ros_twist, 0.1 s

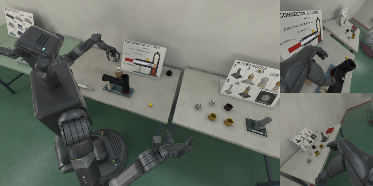R 427 -409 323, 71 54 -45, 65 -75 13, 96, tips 15 -12 123, 21 106 124, 4 106 125, -13 107 122, -28 104 102. L 402 399 251, -13 -85 -50, -99 6 16, 68, tips 15 -6 124, 24 -88 126, 6 -88 125, -10 -40 66, -21 -39 60. Base. Camera 113 -522 996, 32 52 -79, 87 -49 3

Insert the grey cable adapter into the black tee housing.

right_twist: {linear: {x: 0.000, y: 0.000, z: 0.000}, angular: {x: 0.00, y: 0.00, z: 0.00}}
right_gripper: {position: 0.096}
right_thumb: {thumb_x: 0.000, thumb_y: 0.000, thumb_z: 0.000}
right_index: {index_x: 0.000, index_y: 0.000, index_z: 0.000}
right_middle: {middle_x: 0.000, middle_y: 0.000, middle_z: 0.000}
right_ring: {ring_x: 0.000, ring_y: 0.000, ring_z: 0.000}
right_little: {little_x: 0.000, little_y: 0.000, little_z: 0.000}
left_twist: {linear: {x: -0.020, y: 0.148, z: -0.016}, angular: {x: 0.15, y: 0.02, z: 0.69}}
left_gripper: {position: 0.068}
left_thumb: {thumb_x: 0.000, thumb_y: 0.000, thumb_z: 0.000}
left_index: {index_x: 0.000, index_y: 0.000, index_z: 0.000}
left_middle: {middle_x: 0.000, middle_y: 0.000, middle_z: 0.000}
left_ring: {ring_x: 0.000, ring_y: 0.000, ring_z: 0.000}
left_little: {little_x: 0.000, little_y: 0.000, little_z: 0.000}
cmd_vel: {linear: {x: 0.000, y: 0.000}, angular: {z: 0.00}}
